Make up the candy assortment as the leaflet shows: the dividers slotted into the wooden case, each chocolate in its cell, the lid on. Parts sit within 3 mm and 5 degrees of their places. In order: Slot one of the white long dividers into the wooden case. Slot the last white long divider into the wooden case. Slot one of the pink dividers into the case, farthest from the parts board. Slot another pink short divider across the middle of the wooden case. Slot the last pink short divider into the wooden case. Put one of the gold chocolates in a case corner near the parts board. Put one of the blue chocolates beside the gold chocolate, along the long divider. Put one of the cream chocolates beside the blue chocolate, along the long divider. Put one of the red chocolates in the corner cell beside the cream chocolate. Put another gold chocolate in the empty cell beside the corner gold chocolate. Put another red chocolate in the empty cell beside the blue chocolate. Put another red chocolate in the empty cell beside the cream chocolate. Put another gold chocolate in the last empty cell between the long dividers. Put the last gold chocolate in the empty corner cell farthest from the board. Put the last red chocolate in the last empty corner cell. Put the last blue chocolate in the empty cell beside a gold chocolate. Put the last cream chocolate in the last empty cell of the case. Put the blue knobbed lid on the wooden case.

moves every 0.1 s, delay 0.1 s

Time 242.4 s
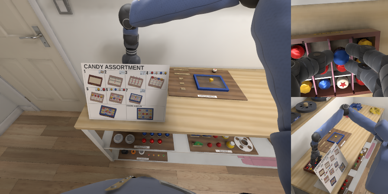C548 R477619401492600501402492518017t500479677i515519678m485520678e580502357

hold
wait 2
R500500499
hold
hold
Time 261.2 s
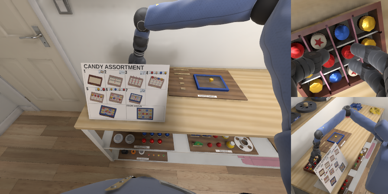C548 R481620407480597509412478541032t500472677i515527678m485527679e596513357

R499496500
hold
hold
R498493499
R496488498501499500500
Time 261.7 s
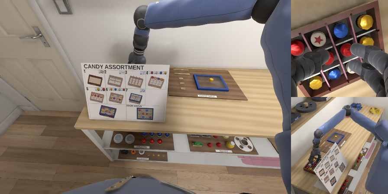C548 R481619408480598509411478541032t500472677i515527678m485527679e596512357

R486489497506494500500
R476495495510490500500e488493501
R472498494511489500500
R474497495511489500500
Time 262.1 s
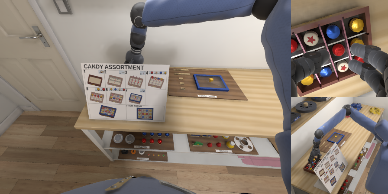C548 R476616407479597515409475532032t500472677i515527678m485527679e593509356

R480497496509491501500
R485498497507493501500
R490499498504496501500
R493499498503497501500
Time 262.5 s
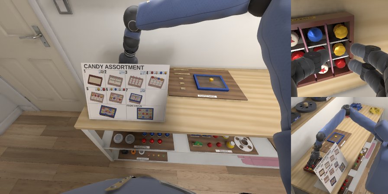C548 R467615406476594525405471516032t500472677i515527678m485527679e589508357

hold
R499499499500500500500
hold
hold
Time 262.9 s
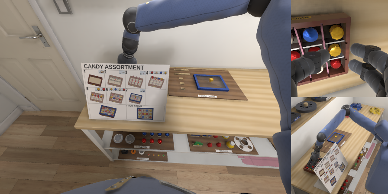C548 R466615406474593526405470513032t500472677i515527678m485527679e589508357

hold
Rt500506502i500497503m500498502
Rt500533501i500496507m500499507
Rt500557492i500491510m500489508
Rt500567478i500485507m500486507
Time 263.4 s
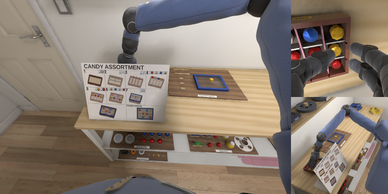C548 R466615406474593526405470513013t500491680i515526684m485527684e589508357

Rt500544481i500487503m500486503
Rt500525485
Rt500521486i500485498m500484498
Rt500519486i500486499m500487499
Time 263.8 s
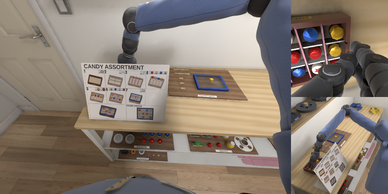C548 R466615406474593526405470513000t500522676i515528691m485527691e589508357

R500500499i500487499
R507506494t500519486m500487499
R514513489t500521484i500487498m500489499e514508499
R511514491i500486498m500493499e511509500
